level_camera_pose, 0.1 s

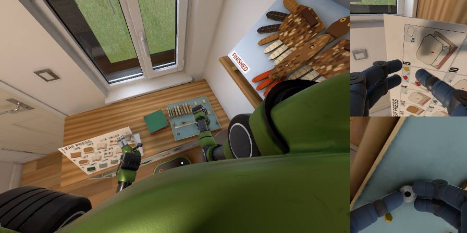R 233 957 353, 3 100 -2, -83 3 55, 11, tips 0 -15 129, 12 13 130, -12 13 131. L -327 720 176, -60 37 71, 13 92 -37, 18, tips 0 18 146, 12 -17 146, -12 -17 147. Base. Head -20 64. Camera 1771, 0 90 43, 100 0 0
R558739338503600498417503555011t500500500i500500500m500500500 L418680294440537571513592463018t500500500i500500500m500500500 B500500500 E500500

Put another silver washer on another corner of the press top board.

R554731341503600499411503546000t500503499i500498499m500498499 Lt500499499i500501500
